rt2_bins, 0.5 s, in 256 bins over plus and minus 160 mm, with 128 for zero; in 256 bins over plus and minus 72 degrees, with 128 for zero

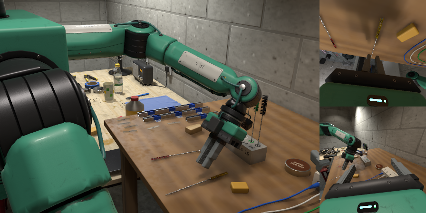R 555 -421 214, 56 83 -7, 83 -55 13, 110. L 481 -126 65, -57 3 -82, -7 -100 1, 14. Camera 18 -623 488, 51 78 -38, 84 -54 1

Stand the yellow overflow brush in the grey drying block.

0 128 128 128 128 128 128 0 124 126 112 128 132 128 223
